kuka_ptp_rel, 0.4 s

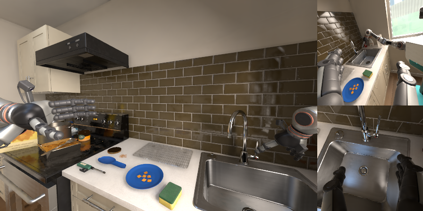R joints 21 82 31 86 -115 103 -81, 463 -714 1084, 54 -27 -80, -45 -89 0, 126, tips 0 -72 146, 23 72 147, 0 73 147, -23 73 147. L joints 83 30 -38 76 -40 80 -155, 517 97 1279, -26 -96 -9, -89 27 -35, 126, tips 0 76 145, 23 -74 147, 0 -74 147, -23 -74 147. Torso joints 536. Base. Camera 137 -28 1335, 95 -31 -6, -31 -95 0

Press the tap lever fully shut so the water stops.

R: PTP_REL {A1 -0.86, A2 0.03, A3 3.28, A4 2.48, A5 -0.61, A6 3.87, A7 2.20}
R: SET_thumb({thumb_x 0.0, thumb_y -3.0, thumb_z -1.4})
